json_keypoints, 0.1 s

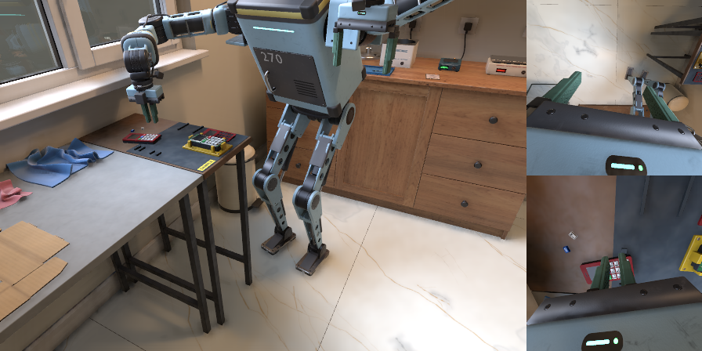R 490 -302 827, -8 -5 -100, -48 88 -1, 17. L 365 415 1093, 0 0 -100, 0 -100 0, 110. Base. Camera 1106 766 1288, -64 -56 -52, -65 76 -3
{"right": {"points": [498.8, -295.7, 947.0, 498.7, -318.1, 827.6, 481.0, -285.3, 827.3]}, "left": {"points": [365.5, 415.2, 1213.4, 365.5, 350.3, 1093.4, 365.4, 480.3, 1093.4]}, "base": [0.0, 0.0, 0.000]}

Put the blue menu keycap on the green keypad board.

{"right": {"points": [516.4, -351.4, 930.9, 515.5, -374.7, 811.7, 496.1, -343.0, 811.4]}, "left": {"points": [365.5, 414.9, 1213.6, 365.4, 350.0, 1093.5, 365.4, 480.0, 1093.7]}, "base": [-0.1, 0.0, 0.000]}
